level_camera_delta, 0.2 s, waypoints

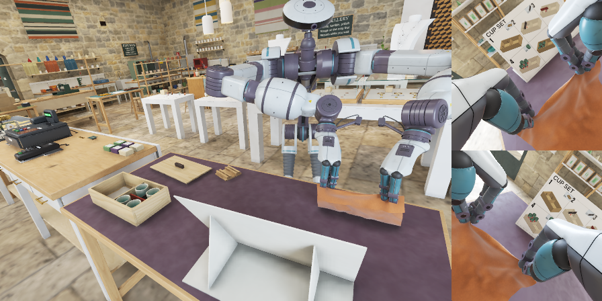R 306 439 671, -1 100 1, -39 0 -92, 0, tips 19 55 152, 32 61 154, 5 61 155. L 442 439 575, 0 100 1, 73 -1 68, 0, tips 21 -47 154, 30 -62 155, 6 -60 154. Base. Camera 1421, -4 39 92, 99 11 0

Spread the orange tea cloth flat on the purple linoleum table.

R481530470499500500500t506524490i497484493m501490495 L481531471499500500500t503469487i498520491m501507496 B500500500
